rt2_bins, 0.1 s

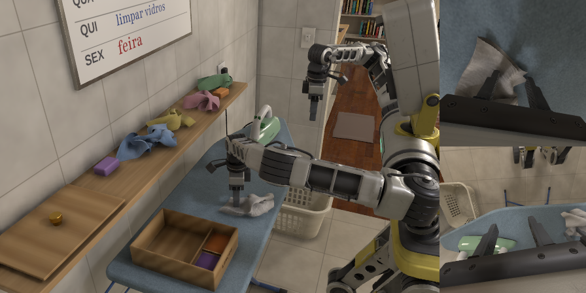R 320 -261 1112, 0 0 -100, -11 99 0, 58. L 515 16 897, 0 0 -100, 28 -96 0, 50. Base. Camera 236 941 1653, 30 -81 -50, -94 -33 -2

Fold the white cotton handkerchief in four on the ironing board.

0 128 128 128 128 128 128 121 128 128 127 128 128 128 139 128 128 128
